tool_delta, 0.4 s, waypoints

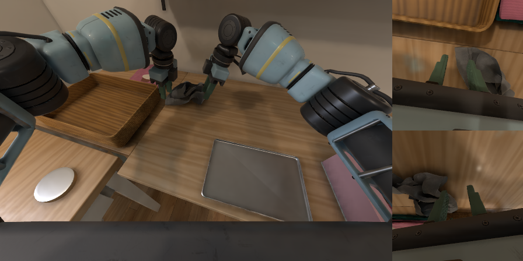R 38 313 433, -33 94 -2, 7 0 -100, 35. L -122 329 454, -11 99 7, 39 -2 92, 36. Base. Head 0 52. Camera 401, 0 79 62, 100 0 0

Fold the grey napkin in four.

R494465531500504498500 L505501517498505533500 B500500500 E500500
